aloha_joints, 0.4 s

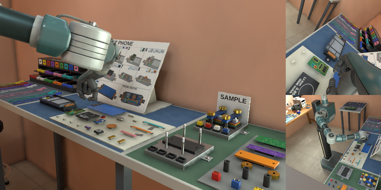R joints 69 37 -81 81 105 -62 -59, 551 -46 50, 0 0 -100, -6 100 0, 8, tips 17 29 106, 18 62 107, 6 43 73, -10 40 65, -21 39 59. Torso joints 685. Base. Camera -48 -876 332, 72 65 -25, 68 -74 1
[1.201, 0.644, -1.407, 1.416, 1.836, -1.076, -1.036, 0.09, 0.017, 0.029, 0.106, 0.018, 0.062, 0.107, 0.006, 0.043, 0.073, -0.010, 0.040, 0.065, -0.021, 0.039, 0.059, 0.685, 0.000, 0.000, 0.000]

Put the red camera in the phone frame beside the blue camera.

[1.155, 0.734, -1.358, 1.366, 1.886, -1.146, -1.197, 0.08, 0.017, 0.031, 0.106, 0.018, 0.062, 0.108, 0.007, 0.043, 0.074, -0.010, 0.040, 0.066, -0.021, 0.039, 0.060, 0.685, 0.000, 0.000, 0.000]
